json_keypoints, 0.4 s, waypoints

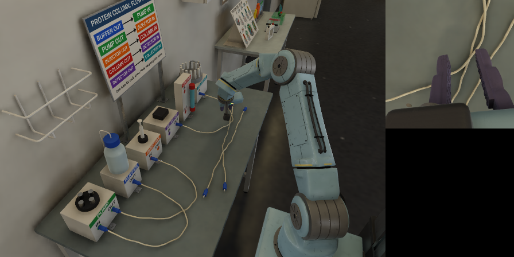R 477 -496 86, 19 -37 -91, -81 -58 7, 27. Base. Camera 192 491 821, 31 -70 -64, -92 -39 -2
{"arm": {"points": [454.9, -451.7, 195.4, 496.6, -482.8, 84.7, 457.9, -510.1, 88.0]}, "base": [0.0, 0.0, 0.000]}

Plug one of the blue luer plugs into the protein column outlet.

{"arm": {"points": [423.3, -534.8, 180.0, 450.5, -583.0, 70.9, 403.3, -588.5, 71.9]}, "base": [0.1, 0.0, 0.001]}
